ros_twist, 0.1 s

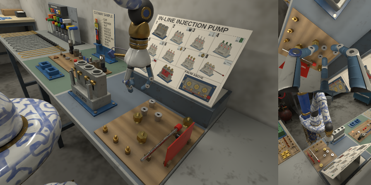R 477 -110 942, 0 0 -100, 99 12 0, 40, tips 0 -28 147, 24 14 146, -24 14 146. Base. Camera 110 -453 1237, 63 56 -54, 69 -72 7

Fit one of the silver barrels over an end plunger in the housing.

twist: {linear: {x: 0.071, y: -0.163, z: -0.124}, angular: {x: 0.00, y: 0.00, z: 0.00}}
gripper: {position: 0.040}
thumb: {thumb_x: 0.000, thumb_y: 0.000, thumb_z: 0.000}
index: {index_x: 0.000, index_y: 0.000, index_z: 0.000}
middle: {middle_x: 0.000, middle_y: 0.000, middle_z: 0.000}
cmd_vel: {linear: {x: 0.000, y: 0.000}, angular: {z: 0.00}}
